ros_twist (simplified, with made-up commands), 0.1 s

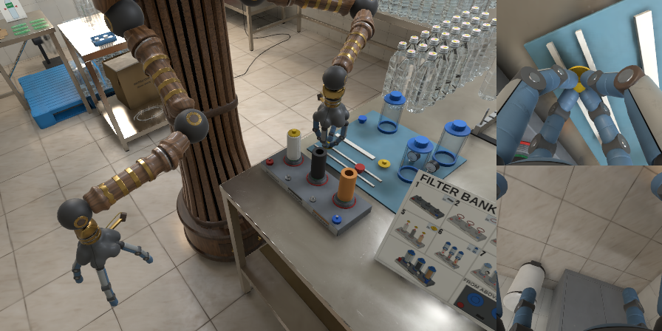R 625 -553 -7, 0 0 -100, 99 -17 0, 195, tips 0 -110 179, 109 0 179, 0 109 179, -109 0 179. L 510 335 54, 0 0 -100, -54 84 0, 11, tips 0 16 178, 16 0 178, 0 -14 178, -15 0 178. Base. Camera 1322 -325 924, -68 26 -69, 43 90 -8

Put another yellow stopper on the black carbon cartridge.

right_twist: {linear: {x: 0.000, y: 0.000, z: 0.000}, angular: {x: 0.00, y: 0.00, z: 0.00}}
right_gripper: {position: 0.195}
right_thumb: {thumb_x: 0.000, thumb_y: 0.000, thumb_z: 0.000}
right_index: {index_x: 0.000, index_y: 0.000, index_z: 0.000}
right_middle: {middle_x: 0.000, middle_y: 0.000, middle_z: 0.000}
right_ring: {ring_x: 0.000, ring_y: 0.000, ring_z: 0.000}
left_twist: {linear: {x: 0.057, y: -0.058, z: 0.204}, angular: {x: 0.00, y: 0.00, z: 0.00}}
left_gripper: {position: 0.000}
left_thumb: {thumb_x: 0.000, thumb_y: 0.000, thumb_z: 0.000}
left_index: {index_x: 0.000, index_y: 0.000, index_z: 0.000}
left_middle: {middle_x: 0.000, middle_y: 0.000, middle_z: 0.000}
left_ring: {ring_x: 0.000, ring_y: 0.000, ring_z: 0.000}
cmd_vel: {linear: {x: 0.000, y: 0.000}, angular: {z: 0.00}}
